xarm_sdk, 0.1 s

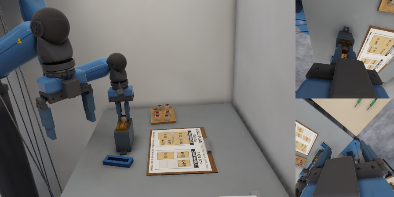R 650 2 293, 0 0 -100, 0 -100 0, 94. L 406 344 112, 0 0 -100, 75 66 0, 21. Base. Camera 1179 -246 557, -68 64 -36, 71 70 -9
right.set_servo_cartesian([650.3, 1.5, 293.5, 180.0, 0.0, 0.0])
right.set_gripper_position(850)
left.set_servo_cartesian([406.1, 343.7, 111.7, 179.8, 0.0, 131.2])
left.set_gripper_position(192)
base.move(0.0, 0.0, 0.0)

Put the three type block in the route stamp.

right.set_servo_cartesian([650.3, 1.4, 293.5, 180.0, 0.0, 0.0])
left.set_servo_cartesian([406.2, 343.7, 111.3, 179.9, 0.1, 131.2])
left.set_gripper_position(306)
base.move(0.0, -0.1, 0.0)
